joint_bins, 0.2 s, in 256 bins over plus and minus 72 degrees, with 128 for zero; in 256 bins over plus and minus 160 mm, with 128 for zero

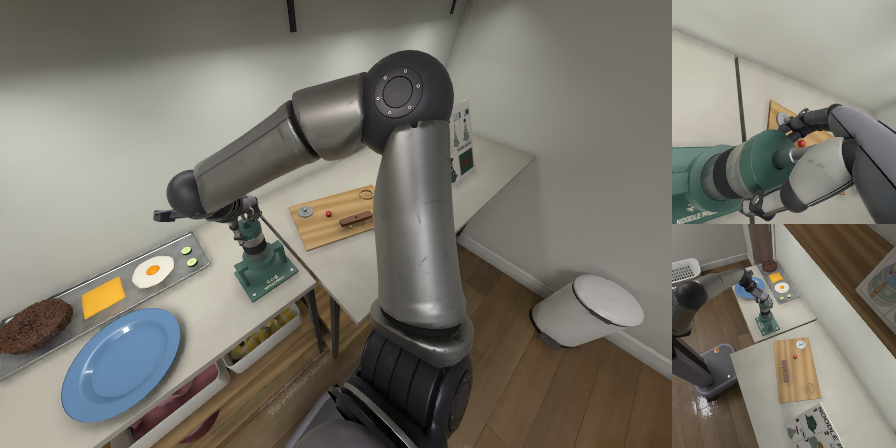R joints 154 27 28 113 -80 -69 112, 487 -188 201, -1 0 -100, 59 -81 -1, 69, tips 13 -2 104, 20 80 105, 5 80 105, -8 34 55. Torso joints 693. Base. Head -49 47. Camera 103 -61 586, 45 -51 -73, -75 -66 0

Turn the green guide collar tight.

133 146 125 135 117 145 90 219 128 128 128 128 128 128 128 128 128 128 128 128 128 128 128 128 128 128
